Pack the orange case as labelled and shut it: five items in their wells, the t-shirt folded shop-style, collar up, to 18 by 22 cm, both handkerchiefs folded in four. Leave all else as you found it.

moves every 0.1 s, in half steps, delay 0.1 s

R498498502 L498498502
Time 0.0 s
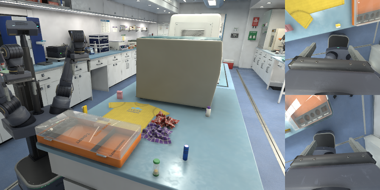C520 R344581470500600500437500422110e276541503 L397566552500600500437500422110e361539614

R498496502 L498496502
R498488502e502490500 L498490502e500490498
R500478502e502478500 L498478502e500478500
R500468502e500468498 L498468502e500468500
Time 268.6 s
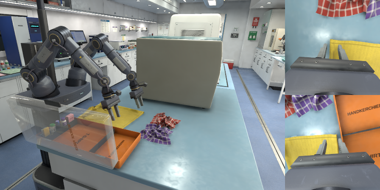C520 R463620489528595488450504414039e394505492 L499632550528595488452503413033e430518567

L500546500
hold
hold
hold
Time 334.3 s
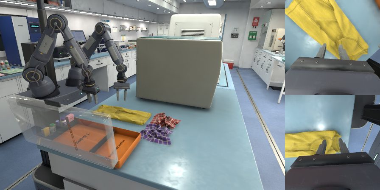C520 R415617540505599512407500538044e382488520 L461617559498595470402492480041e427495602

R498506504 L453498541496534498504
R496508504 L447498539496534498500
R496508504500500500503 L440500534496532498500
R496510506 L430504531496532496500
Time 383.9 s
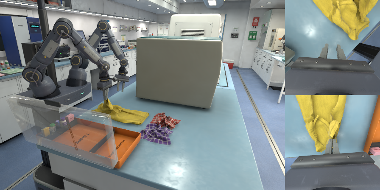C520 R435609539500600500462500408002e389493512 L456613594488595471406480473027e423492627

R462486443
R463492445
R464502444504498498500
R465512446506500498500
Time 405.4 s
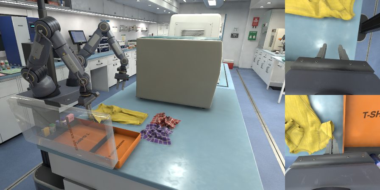C520 R418622508504599510463510408002e381495489 L454612603486593465408500538039e421494641

hold
L498498500
hold
L496498500
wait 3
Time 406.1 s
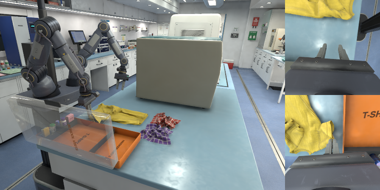C520 R418622508504599510463510408002e381495489 L454612603486593466408500538039e421494641

R503488510
R507474522
R512464535 L498498500
R517460545
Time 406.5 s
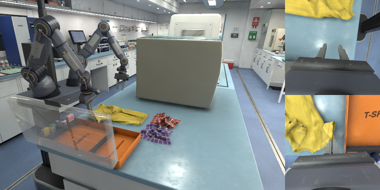C520 R419618512504599509463510408002e380492491 L454612603486593466408500538039e421494641

R521464551
R521472553
R522478558
R524480560
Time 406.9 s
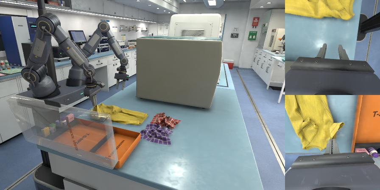C520 R425611524504599509463510408002e380490498 L454612603486593466408500538039e421494641

R526486560
R526490560
R526500560500500500500
R526508558498500500500
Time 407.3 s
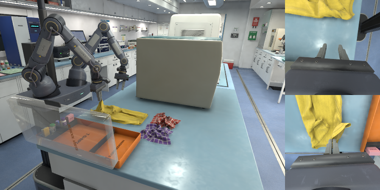C520 R432610539504600509463510408002e385491506 L454612603486593466408500538039e421494641

R524516556496500502500e537522543
R523524554496500502500
R523530554496500502500
R523532552496500502500
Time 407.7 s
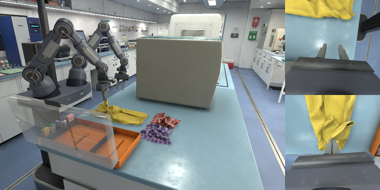C520 R437615549502600506462506408002e393497517 L454612603486593466408500538039e421494641

R521536547496500500500
R519540543496500500500
R517544539494500502500
R518546537
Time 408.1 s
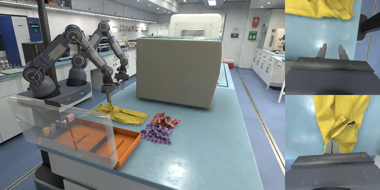C520 R441624559500600502462502407002e401505528 L454612603486593466408500538039e421494641

R514546533498500500500
R509540523
R505530516
R503520510
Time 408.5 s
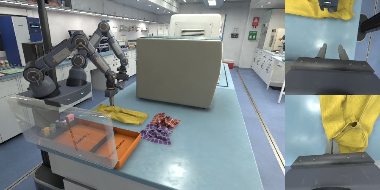C520 R444633565500600500462500407002e405513534 L454612603486593465408500538039e421494641

R500510504
R498502500
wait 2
R498498500
R496498502
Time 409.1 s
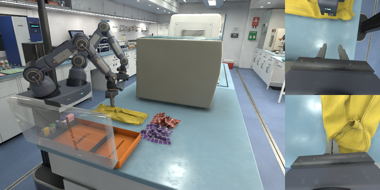C520 R445634565500600501462501407002e406514535 L454612603486593465408500538039e421494641

R494500504
R492500503
R492502505
R489502507498502502500
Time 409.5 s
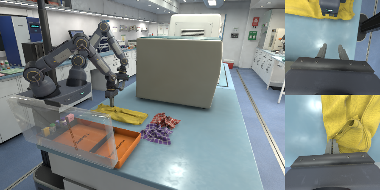C520 R444635566500600501462501407002e405514536 L454612603486593465408500538039e421494641

R489502509
R489500507500500500500
R492500505
hold
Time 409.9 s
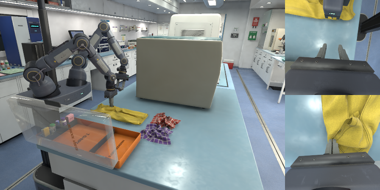C520 R442635568500600500462500408002e405514538 L454612603486593465408500538039e421494641

hold
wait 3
R496498498500500500512
R496496496
R496494496
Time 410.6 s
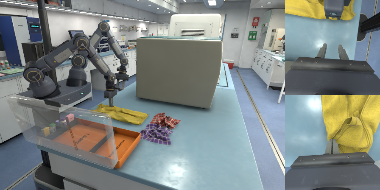C520 R442635568500600500462500408002e405514538 L454612603486593465408500538039e421494641

R496494496
hold
hold
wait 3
R498478500
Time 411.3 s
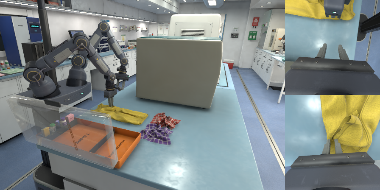C520 R441634568500600500462500408014e405513537 L454612603486593465408500538039e421494641

R500456496500498498506
R511442485498494496500
R524444468496490496509
R541460449496488494500
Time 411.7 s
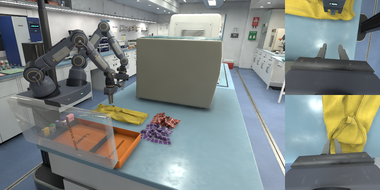C520 R443625566501600499464499407014e401507533 L454612603486593465408500538039e421494641

R552476435496488494511
R557486428496490496500
R557490426496490496500e515516449
R555494425498490494500
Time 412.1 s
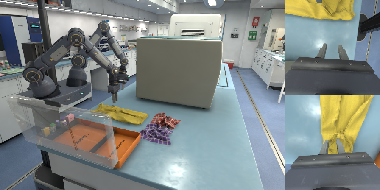C520 R455620552505600497472498404026e403508523 L454612603486593465408500538039e421494641

R553498425498488494503
R551502423496488494500
R547508423495488492500
R547516423495486492500
